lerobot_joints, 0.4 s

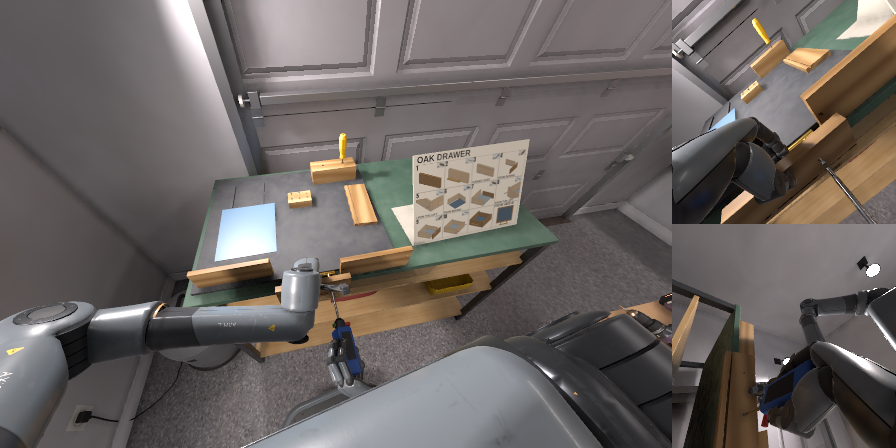R joints -2 41 -85 80 -126 -91 84, 255 -92 -3, 99 -14 7, 7 81 58, 37, tips 17 20 123, 26 71 125, 6 75 124, -14 67 121. L joints 57 33 -96 116 15 -77 100, 427 -65 32, -1 -1 -100, -98 20 1, 11, tips 17 -33 123, 25 -62 124, 6 -61 125, -14 -60 121. Torso joints 723. Base. Camera 123 -26 635, 62 -22 -75, -33 -94 0
{"right_j1.pos": -1.7, "right_j2.pos": 41.1, "right_j3.pos": -84.7, "right_j4.pos": 80.4, "right_j5.pos": -125.5, "right_j6.pos": -91.0, "right_j7.pos": 84.3, "right_grip.pos": 38, "right_thumb_x.pos": 17.2, "right_thumb_y.pos": 20.1, "right_thumb_z.pos": 123.2, "right_index_x.pos": 25.7, "right_index_y.pos": 70.9, "right_index_z.pos": 124.6, "right_middle_x.pos": 5.6, "right_middle_y.pos": 75.4, "right_middle_z.pos": 124.4, "right_ring_x.pos": -14.3, "right_ring_y.pos": 66.8, "right_ring_z.pos": 121.4, "left_j1.pos": 57.4, "left_j2.pos": 33.0, "left_j3.pos": -95.5, "left_j4.pos": 115.7, "left_j5.pos": 14.8, "left_j6.pos": -76.9, "left_j7.pos": 99.7, "left_grip.pos": 12, "left_thumb_x.pos": 17.2, "left_thumb_y.pos": -33.5, "left_thumb_z.pos": 123.1, "left_index_x.pos": 24.8, "left_index_y.pos": -61.6, "left_index_z.pos": 124.2, "left_middle_x.pos": 5.6, "left_middle_y.pos": -60.9, "left_middle_z.pos": 124.8, "left_ring_x.pos": -13.7, "left_ring_y.pos": -60.1, "left_ring_z.pos": 121.2, "t1.pos": 722.8, "forward.pos": 0.0, "left.pos": 0.0, "turn_left.pos": 0.0}

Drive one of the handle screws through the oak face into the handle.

{"right_j1.pos": -1.3, "right_j2.pos": 41.4, "right_j3.pos": -84.5, "right_j4.pos": 80.8, "right_j5.pos": -125.1, "right_j6.pos": -90.5, "right_j7.pos": 84.6, "right_grip.pos": 23, "right_thumb_x.pos": 23.2, "right_thumb_y.pos": 63.2, "right_thumb_z.pos": 106.1, "right_index_x.pos": 23.8, "right_index_y.pos": 40.5, "right_index_z.pos": 113.7, "right_middle_x.pos": 4.6, "right_middle_y.pos": 55.6, "right_middle_z.pos": 117.3, "right_ring_x.pos": -14.4, "right_ring_y.pos": 65.7, "right_ring_z.pos": 120.5, "left_j1.pos": 57.5, "left_j2.pos": 33.0, "left_j3.pos": -95.4, "left_j4.pos": 115.7, "left_j5.pos": 14.9, "left_j6.pos": -76.8, "left_j7.pos": 99.6, "left_grip.pos": 0, "left_thumb_x.pos": 24.2, "left_thumb_y.pos": -75.5, "left_thumb_z.pos": 100.0, "left_index_x.pos": 22.8, "left_index_y.pos": -35.6, "left_index_z.pos": 111.9, "left_middle_x.pos": 5.6, "left_middle_y.pos": -47.9, "left_middle_z.pos": 119.4, "left_ring_x.pos": -14.7, "left_ring_y.pos": -54.0, "left_ring_z.pos": 119.2, "t1.pos": 723.0, "forward.pos": 0.1, "left.pos": 0.0, "turn_left.pos": 0.0}
